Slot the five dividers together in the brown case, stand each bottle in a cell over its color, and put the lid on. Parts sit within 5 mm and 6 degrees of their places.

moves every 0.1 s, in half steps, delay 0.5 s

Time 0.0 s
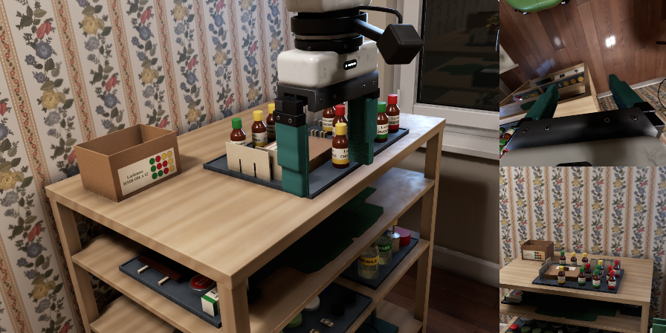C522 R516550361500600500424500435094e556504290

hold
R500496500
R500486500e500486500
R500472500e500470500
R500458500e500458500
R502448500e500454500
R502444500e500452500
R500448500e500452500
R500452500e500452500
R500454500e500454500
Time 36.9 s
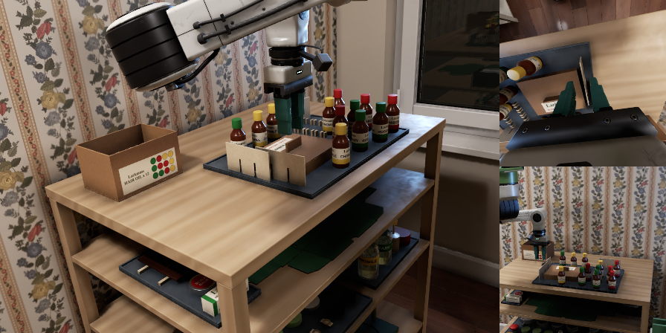C522 R514573468500600500435500424030e466519401

R478542520
R476544520
R483544515
R490540508
R495534505
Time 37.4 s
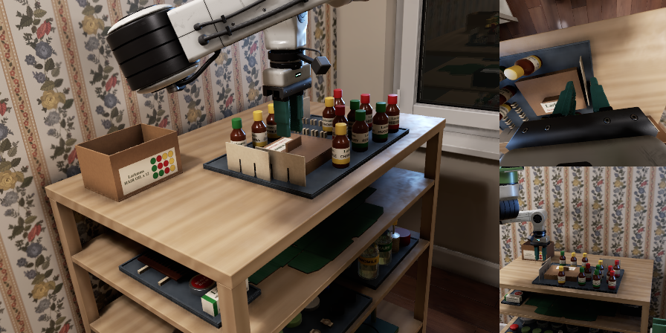C522 R513575469500600500435500424030e466519401

R498530502e502508498
R500518500
R500506500
hold
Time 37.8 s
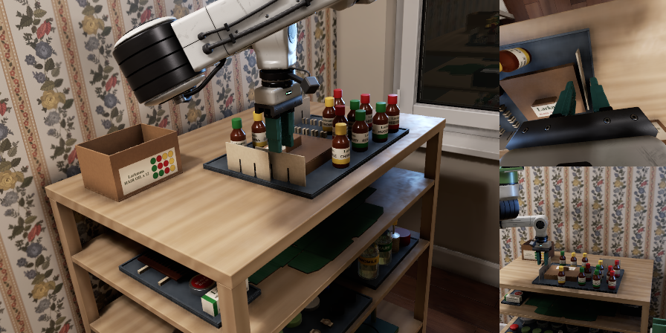C522 R509584472500600500435500424030e468523401

R500500500500500500470
hold
hold
hold
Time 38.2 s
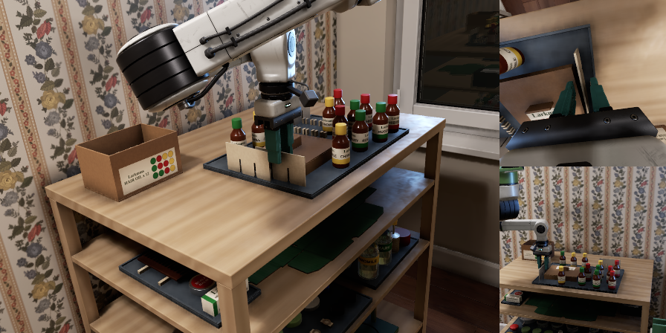C522 R508589473500600500435500424030e468525400

hold
hold
hold
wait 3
R502470498
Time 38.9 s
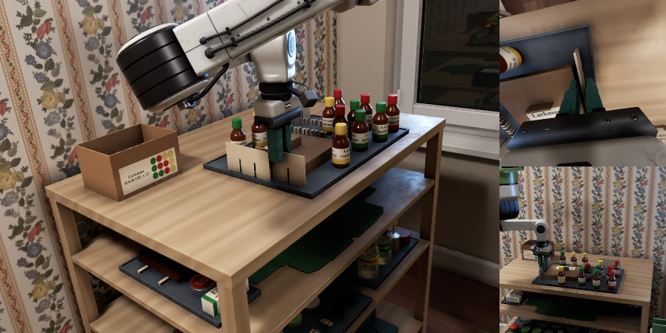C522 R508589473500600500435500424012e468526400

R502440498
R500410500
R498396502e479444512
R491388502e479436512
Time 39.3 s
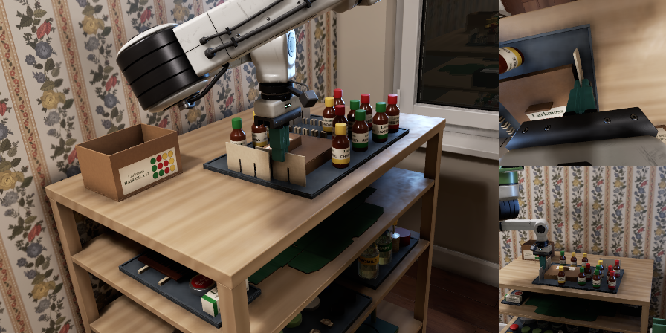C522 R508589473500600500435500424002e468526400

R476394505e483436505
R445420511500496500500e490450488
R414450520500492500500e496462479
R395476524500490500500e500476480
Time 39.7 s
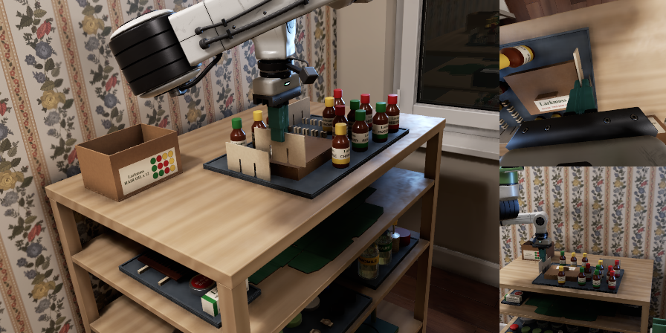C522 R508576473500600500435500424002e467521401

R389492527500490500500e501488486
R389500527500492500500e499488494
R389502527502492500500
R389500525502492502500
